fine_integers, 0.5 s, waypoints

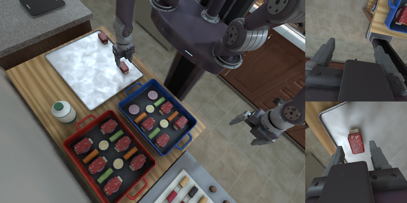R 305 -171 84, -1 1 -100, 99 -15 -1, 60. L 216 445 231, 0 0 -100, 1 -100 0, 94. Base. Camera 638 256 774, -38 -21 -90, -72 67 15
30522,-17096,8379,-23727,-20472,1,6006,21573,44530,23096,31391,181,-46,9400,0,0,0

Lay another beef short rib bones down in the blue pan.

30192,-18431,5564,-23429,-20885,50,6006,21592,44549,23086,31404,184,-53,9400,12,-2,-3
